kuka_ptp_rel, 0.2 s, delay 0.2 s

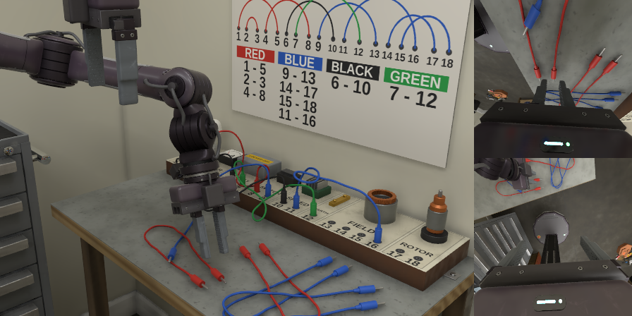R joints 162 25 -113 127 -55 57 -163, 303 -53 379, 0 0 -100, 0 -100 0, 110. L joints 71 30 -85 88 -67 -3 52, 488 23 55, -1 -36 -93, 100 -3 0, 24. Torso joints 736. Base. Camera 106 -675 512, 49 80 -34, 85 -52 0

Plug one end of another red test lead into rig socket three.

L: PTP_REL {A1 -1.46, A2 -0.74, A3 -0.81, A4 -1.68, A5 1.59, A6 -1.05, A7 -0.68}
